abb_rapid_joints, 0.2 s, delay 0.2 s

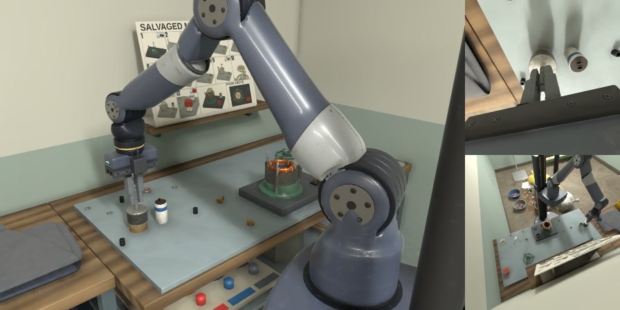R joints 3 47 74 0 59 16, 580 -30 95, 0 0 -100, -33 -94 0, 10. Torso joints 534. Base. Camera -30 577 514, 46 -82 -35, -87 -49 0
MoveAbsJ [3.3,47.4,73.6,0.0,59.0,16.1], vmax, fine, tool0;
g_MoveTo 9.7;
Set_torso [534.4];
Set_base [0.0,0.0,0.0];

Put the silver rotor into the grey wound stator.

MoveAbsJ [3.5,42.5,71.5,-0.1,66.0,16.0], vmax, fine, tool0;
g_MoveTo 0.4;
Set_base [0.0,0.1,0.0];
